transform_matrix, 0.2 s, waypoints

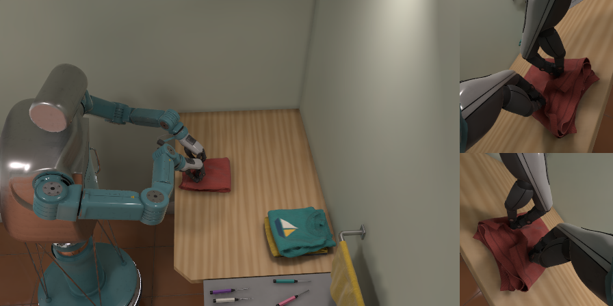R 524 92 809, 7 -1 -100, 96 28 6, 0, tips 14 45 124, 20 52 126, 4 50 124. L 535 180 809, 7 -1 -100, -85 52 -7, 0, tips 12 -48 121, 22 -47 124, 3 -53 126. Base. Camera 475 -1177 2220, 10 70 -71, 99 -13 2
right matrix: -0.274 0.959 0.070 0.524 0.961 0.276 -0.013 0.092 -0.032 0.064 -0.997 0.809; gripper: 0.000; thumb: 0.014 0.045 0.124; index: 0.020 0.052 0.126; middle: 0.004 0.050 0.124
left matrix: -0.522 -0.850 0.075 0.535 -0.853 0.522 -0.012 0.180 -0.029 -0.070 -0.997 0.809; gripper: 0.000; thumb: 0.012 -0.048 0.121; index: 0.022 -0.047 0.124; middle: 0.003 -0.053 0.126
base: 0.000 0.000 0.000

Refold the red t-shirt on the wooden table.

right matrix: -0.274 0.959 0.070 0.524 0.961 0.276 -0.013 0.092 -0.032 0.064 -0.997 0.806; thumb: 0.017 0.063 0.116; index: 0.020 0.038 0.120; middle: 0.005 0.046 0.122
left matrix: -0.522 -0.850 0.075 0.535 -0.853 0.522 -0.012 0.180 -0.029 -0.070 -0.997 0.805; thumb: 0.013 -0.045 0.122; index: 0.023 -0.049 0.125; middle: 0.003 -0.050 0.125
